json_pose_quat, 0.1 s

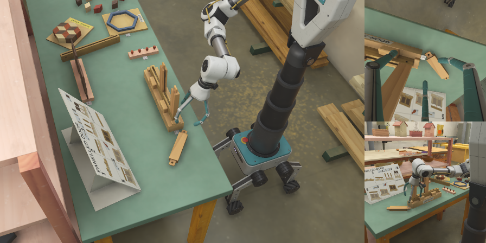R 530 28 107, 32 0 -95, 24 97 8, 111, tips 0 -92 199, 41 23 200, -40 23 200. Base. Camera 966 879 1374, -26 -53 -80, -93 37 6
{"arm": {"position": [0.530, 0.028, 0.107], "rotation": [0.160, 0.124, 0.979, 0.022], "gripper": 0.111, "thumb": [0.000, -0.092, 0.199], "index": [0.041, 0.023, 0.200], "middle": [-0.040, 0.023, 0.200]}, "base": [0.000, 0.000, 0.000]}

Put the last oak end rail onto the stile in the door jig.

{"arm": {"position": [0.542, 0.045, 0.098], "rotation": [0.103, 0.208, 0.972, 0.019], "middle": [-0.041, 0.023, 0.200]}}
